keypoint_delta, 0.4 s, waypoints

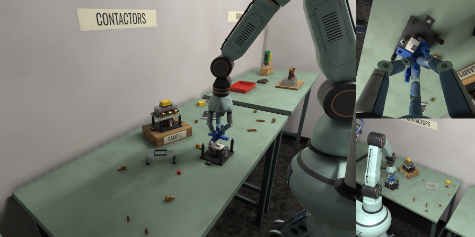R 146 402 776, -1 100 0, -81 0 59, 6, tips 0 -10 146, 10 5 146, -10 6 146. Base. Camera 512, -1 41 91, 100 3 0

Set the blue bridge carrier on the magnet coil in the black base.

R500514497496500500503500495t500515491i478488485m522490485 B500499500
